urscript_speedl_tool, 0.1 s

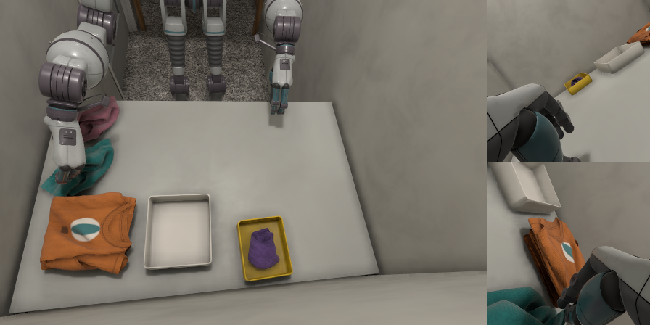R -402 728 275, -45 86 -25, 36 -8 -93, 0, tips 18 50 152, 33 61 155, 7 59 153. L 210 748 584, 2 93 -37, -3 37 93, 42, tips 21 -27 153, 30 -89 155, 6 -89 155. Base. Camera 822, 12 90 42, 99 -13 0

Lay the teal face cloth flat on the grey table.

speedl(in_tool([-0.002, 0.005, -0.035, 0.00, 0.00, 0.00]), a=5) # right
rq_move(255) # right
set_thumb([0.000, 0.000, 0.000]) # right
set_index([0.000, 0.000, 0.000]) # right
set_middle([0.000, 0.000, 0.000]) # right
speedl(in_tool([0.000, 0.000, 0.000, 0.00, 0.00, 0.00]), a=5) # left
rq_move(166) # left
set_thumb([0.000, 0.000, 0.000]) # left
set_index([0.000, 0.000, 0.000]) # left
set_middle([0.000, 0.000, 0.000]) # left
set_base([0.000, 0.000, 0.00])
